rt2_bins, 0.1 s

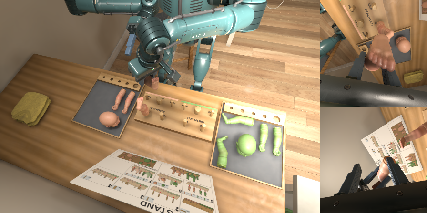R 471 -84 309, 95 -1 -31, -30 29 -91, 53. L 544 -9 296, -7 -26 -96, 82 -56 9, 33. Base. Camera 832 176 755, -39 -21 -90, -32 95 -8

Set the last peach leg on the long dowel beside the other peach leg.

0 128 128 128 128 128 128 132 129 130 126 134 120 118 255 128 128 128
